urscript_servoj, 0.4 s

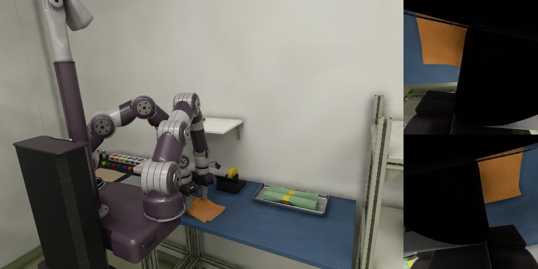R joints -14 49 1 106 3 25 -155, 446 -91 861, -3 2 -100, 24 97 1, 5. L joints -42 35 24 100 -3 19 31, 345 -67 859, 4 -1 -100, -24 -97 0, 10. Torso joints 718. Base. Camera -502 -695 1480, 82 51 -27, 51 -86 -6
servoj([-0.2373, 0.8548, 0.0254, 1.8572, 0.0571, 0.4311, -2.7097]) # right
rq_move(242) # right
servoj([-0.7405, 0.6124, 0.4146, 1.7513, -0.0487, 0.3269, 0.5408]) # left
rq_move(228) # left
set_torso([0.718])
set_base([0.000, 0.000, 0.0000])

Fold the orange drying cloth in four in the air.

servoj([-0.2209, 0.7201, 0.0137, 1.9477, 0.0643, 0.4864, -2.5735]) # right
rq_move(255) # right
servoj([-0.7381, 0.4818, 0.3891, 1.8366, -0.0241, 0.3930, 0.3606]) # left
rq_move(241) # left
set_base([0.000, 0.000, -0.0001])
